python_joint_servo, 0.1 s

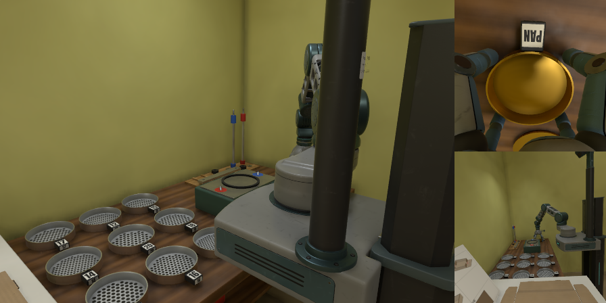R joints 84 -32 54 89 0 37 -103, 345 -509 24, 0 0 -100, 63 78 0, 126, tips 0 -72 157, 73 0 157, 0 73 157, -73 0 158. Torso joints 578. Base. Camera -235 576 478, 65 -72 -26, -74 -67 0
arm.servo_j([1.464, -0.555, 0.950, 1.547, 0.000, 0.642, -1.802])
arm.gripper.move(0.126)
arm.move_thumb(0.000, -0.072, 0.157)
arm.move_index(0.073, 0.000, 0.157)
arm.move_middle(0.000, 0.073, 0.157)
arm.move_ring(-0.073, 0.000, 0.158)
torso.move(0.578)
base.move(0.000, 0.000, 0.000)

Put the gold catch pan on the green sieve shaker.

arm.gripper.move(0.105)
arm.move_thumb(0.000, -0.066, 0.157)
arm.move_index(0.067, 0.000, 0.157)
arm.move_middle(0.000, 0.067, 0.157)
arm.move_ring(-0.067, 0.000, 0.158)
